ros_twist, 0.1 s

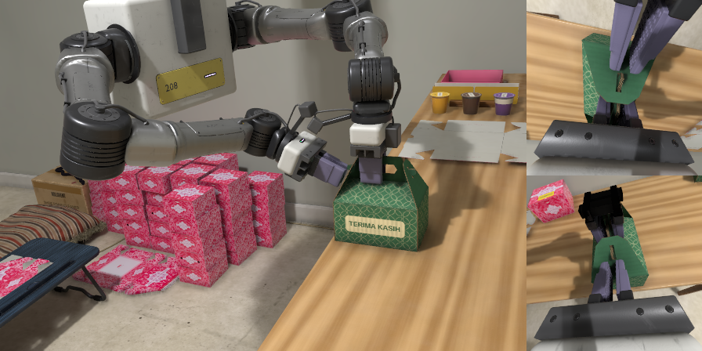R 553 -64 893, 87 26 -43, 29 -96 0, 9. L 618 -46 899, 0 0 -100, -29 96 0, 13. Base. Camera 1110 -820 1282, -65 66 -38, 73 67 -10

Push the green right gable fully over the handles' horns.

right_twist: {linear: {x: -0.060, y: -0.047, z: 0.001}, angular: {x: 0.00, y: 0.00, z: 0.00}}
right_gripper: {position: 0.049}
left_twist: {linear: {x: -0.001, y: 0.001, z: 0.100}, angular: {x: 0.00, y: 0.00, z: 0.00}}
left_gripper: {position: 0.053}
cmd_vel: {linear: {x: 0.000, y: 0.000}, angular: {z: 0.00}}
